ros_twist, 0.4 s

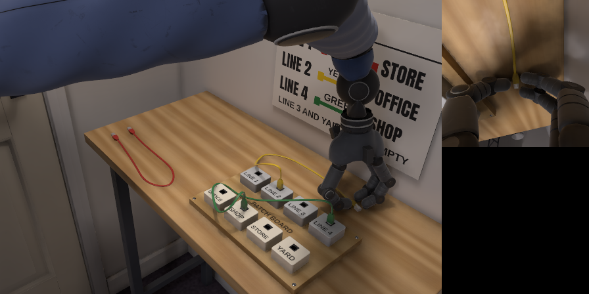R 522 -944 6, -12 -14 -98, 46 -89 7, 16, tips 0 -20 159, 15 18 160, -15 18 160. Base. Camera -202 -790 605, 82 15 -55, 19 -98 1

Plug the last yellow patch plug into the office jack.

twist: {linear: {x: -0.007, y: -0.004, z: -0.009}, angular: {x: 0.00, y: 0.00, z: 0.00}}
gripper: {position: 0.016}
thumb: {thumb_x: 0.000, thumb_y: 0.000, thumb_z: 0.000}
index: {index_x: 0.000, index_y: 0.000, index_z: 0.000}
middle: {middle_x: 0.000, middle_y: 0.000, middle_z: 0.000}
cmd_vel: {linear: {x: 0.000, y: 0.000}, angular: {z: 0.000}}
